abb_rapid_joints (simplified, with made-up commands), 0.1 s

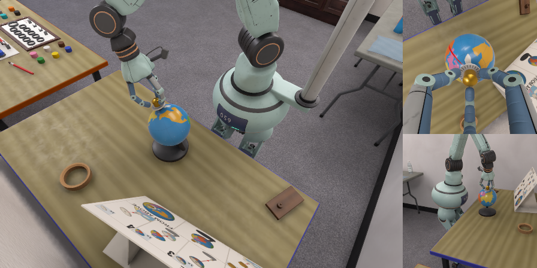R joints 35 16 112 20 67 -78, 323 -154 239, -13 38 -92, 86 51 9, 37, tips 0 -26 147, 23 13 146, -23 13 147. Torso joints 284. Base. Camera 662 270 741, -51 -35 -78, -63 78 6
MoveAbsJ [34.7,16.2,111.8,19.5,66.7,-77.8], v10, fine, tool0;
g_MoveTo 36.5;
Set_thumb [0.0,-26.4,147.0];
Set_index [22.7,13.3,146.5];
Set_middle [-22.7,13.0,146.5];
Set_torso [284.4];
Set_base [0.0,0.0,0.0];

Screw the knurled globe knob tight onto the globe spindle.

MoveAbsJ [34.9,16.2,111.9,19.9,66.6,-105.0], v20, fine, tool0;
Set_thumb [0.0,-27.1,147.0];
Set_index [22.7,13.6,146.5];
Set_middle [-23.3,13.5,146.5];
Set_base [-0.2,0.1,0.0];
